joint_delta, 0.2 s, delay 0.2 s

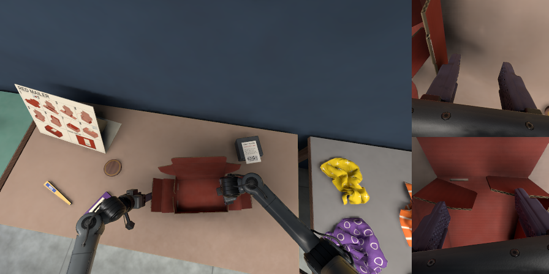R joints 3 18 -41 88 -54 -70 -8, 294 -89 88, 0 2 -100, -98 -22 -1, 86. L joints -30 14 10 100 -45 -44 40, 275 284 91, 28 -23 -93, 4 97 -23, 52. Torso joints 669. Base. Head 0 69. Camera 216 0 996, 36 0 -93, 0 -100 0

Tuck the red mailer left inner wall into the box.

R497496506485497500503501 L470463446582553456491500 B500500500
